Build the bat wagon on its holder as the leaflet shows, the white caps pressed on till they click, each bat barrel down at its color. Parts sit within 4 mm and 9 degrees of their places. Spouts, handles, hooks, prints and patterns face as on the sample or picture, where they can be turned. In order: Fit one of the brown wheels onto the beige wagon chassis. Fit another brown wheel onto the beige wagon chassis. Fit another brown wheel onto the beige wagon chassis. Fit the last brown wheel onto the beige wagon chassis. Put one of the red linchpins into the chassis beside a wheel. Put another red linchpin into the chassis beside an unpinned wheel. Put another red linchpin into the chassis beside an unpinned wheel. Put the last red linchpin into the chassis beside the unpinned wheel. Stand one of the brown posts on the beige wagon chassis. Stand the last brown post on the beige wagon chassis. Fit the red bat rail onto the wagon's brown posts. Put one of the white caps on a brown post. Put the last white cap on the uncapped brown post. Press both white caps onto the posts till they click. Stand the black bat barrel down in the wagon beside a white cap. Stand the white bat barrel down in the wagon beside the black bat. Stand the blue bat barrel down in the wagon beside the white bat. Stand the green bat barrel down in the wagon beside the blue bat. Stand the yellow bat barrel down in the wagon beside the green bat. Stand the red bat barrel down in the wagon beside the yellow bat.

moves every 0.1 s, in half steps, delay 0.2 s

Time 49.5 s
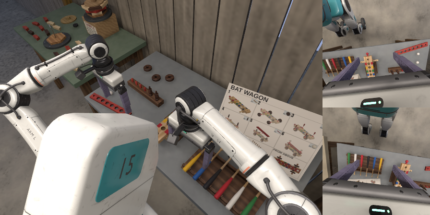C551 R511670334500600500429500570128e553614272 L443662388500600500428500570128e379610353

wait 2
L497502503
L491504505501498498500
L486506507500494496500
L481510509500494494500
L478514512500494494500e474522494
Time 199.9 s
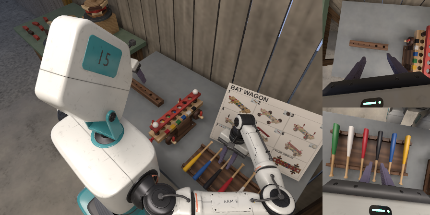C551 R553736353482597483430499572029e566664290 L453692457517594529586500449080e368644442

R499530502
R500526500
R500518500
R500510500
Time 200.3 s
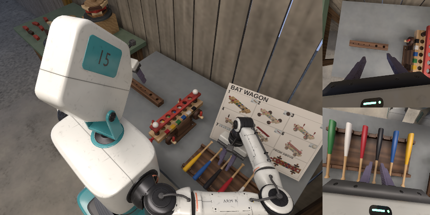C551 R553742354481597483430500572029e565666291 L453692457517594529586500449080e368644442

hold
hold
R500500500498500499471
hold
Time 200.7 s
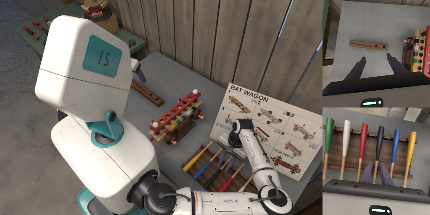C551 R553743354482597483430499572029e565667291 L453692457517594529586500449080e368644442

hold
hold
hold
hold
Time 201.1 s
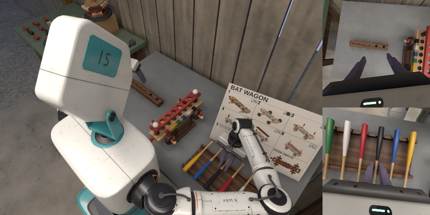C551 R553744354482597482430500572011e565667291 L453692457517594529586500449080e368644442

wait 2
R500488500
R499474502
R498458510505498498500
R493446521509498493500
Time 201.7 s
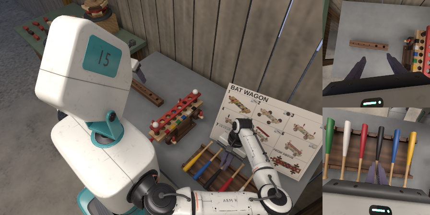C551 R553743354482597482430500572009e565667291 L453692457517594529586500449080e368644442

R486438540517498485500
R481436557523496481500e502468505
R477438564528494479500
R477438566528496479500
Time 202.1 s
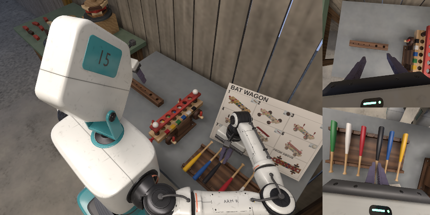C551 R552732358488599489429499571009e566662291 L453692457517594529586500449080e368644442

R475436565528496479500
R476434568529494477500
R476434568529494477500
R477434566528496479500
